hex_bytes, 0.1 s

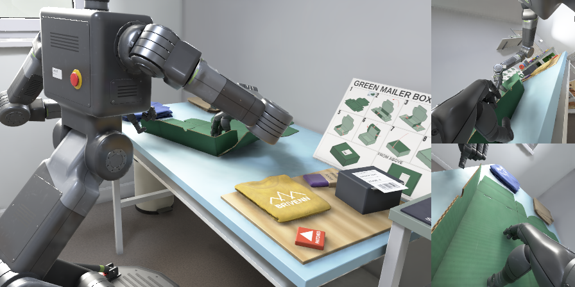R 40 477 1350, -1 100 3, -50 -3 87, 96, tips 15 -8 123, 21 105 124, 4 102 126, -13 107 122, -28 104 102. L -218 434 1351, 70 67 -25, -63 74 23, 27, tips 16 -18 107, 16 -76 107, 6 -44 74, -10 -41 66, -21 -39 60. Base. Camera 1253, 1 34 94, 100 -4 0

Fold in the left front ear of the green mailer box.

8028007F08008008000148008008008008008007F581B7FD8008008008008008007F4802800800800800B7B800800800800800800800800800800800800800800800800800800
